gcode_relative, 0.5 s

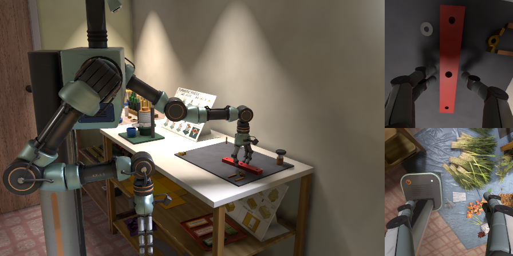R 185 -262 825, 0 -6 -100, 1 -100 6, 126, tips 0 -75 146, 12 74 147, -12 74 147. L 649 233 856, 0 0 -100, -84 -54 0, 48, tips 0 33 145, 12 -32 146, -12 -32 147. Base. Camera 183 -1168 1426, 16 95 -27, 99 -16 1

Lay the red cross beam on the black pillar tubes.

T2 G91 G1 X-0.2 Y0.0 Z-7.2 A0.0 B0.0 C0.0 S48.0
